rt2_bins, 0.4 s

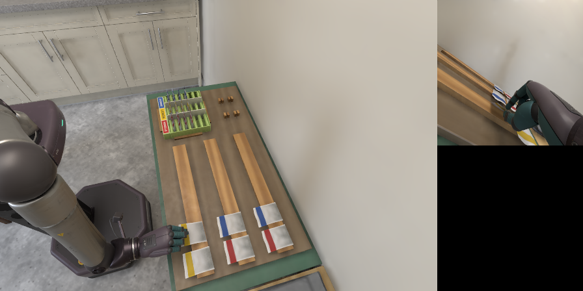R 480 -335 64, 69 0 -72, 72 0 69, 0, tips 16 37 123, 17 55 124, 6 44 71, -10 40 62, -21 39 57. Base. Camera 519 -515 808, 18 54 -82, 96 -26 3

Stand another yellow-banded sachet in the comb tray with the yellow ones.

0 138 158 175 129 153 126 255 128 129 128 128 128 129 128 128 125 128 128 126 128 128 126 128 128 128
